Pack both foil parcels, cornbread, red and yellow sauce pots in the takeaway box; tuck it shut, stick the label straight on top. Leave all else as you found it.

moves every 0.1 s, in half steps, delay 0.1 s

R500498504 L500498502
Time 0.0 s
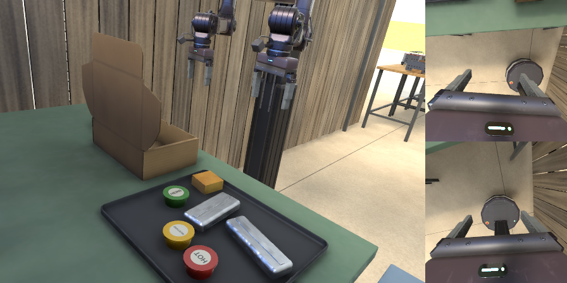C524 R494570558500600500442500582110e518518646 L547559465500600500442500582110e579517549

R493498520498500502500
R478500547496500506500
R467500570494500508500
R460498586492500508500
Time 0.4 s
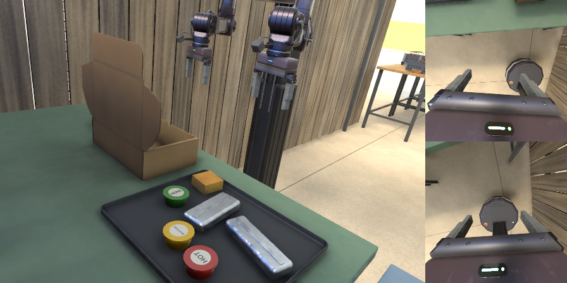C524 R489570567496600498442500582110e519518655 L547559465500600500442500582110e579517549

R456498592492500510500
R456500590492500510500 L502498504
R458500590492500510500
R458500590493500512500
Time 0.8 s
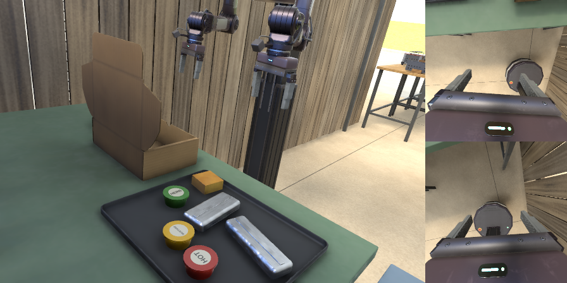C524 R480570587489599492442500582110e524515674 L547559465500600500442500582110e579517549

R456498590493500512500
R456498590492500510500
R464500578494500508500 L500498502
R473500559496502508500
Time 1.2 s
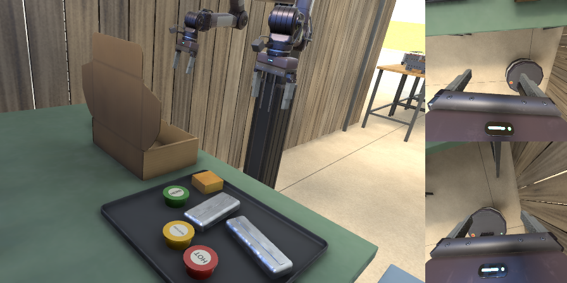C524 R471570606481597486442500581110e538510684 L547559465500600500442500582110e579517549

R484500537496502506500
R493498514498500502500
hold
hold
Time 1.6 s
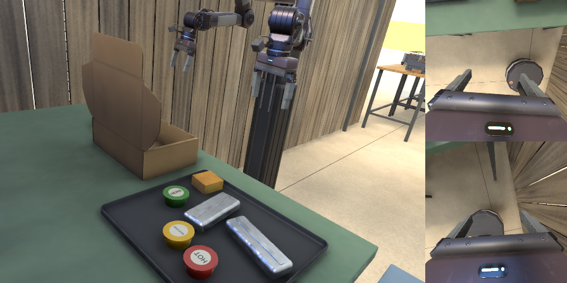C524 R469570610479597485442500582110e542508684 L547559465500600500442500582110e579517549

hold
hold
R502500504
R502500504
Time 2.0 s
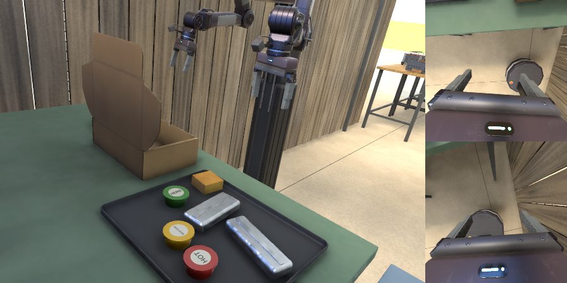C524 R469570610479597485442500582110e542508684 L547559465500600500442500582110e579517549

R502498504
hold
hold
R500500502
B501503499
